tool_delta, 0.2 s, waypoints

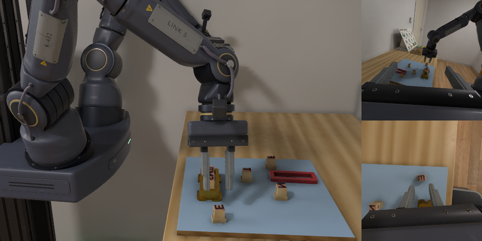R 70 358 644, 1 95 -32, -100 0 -6, 32. L 84 177 1068, 14 7 -99, -99 -8 -15, 110. Base. Camera 1236, 0 34 94, 100 0 0

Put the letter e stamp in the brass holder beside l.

R517500515500501499500 L500500500 B501500500
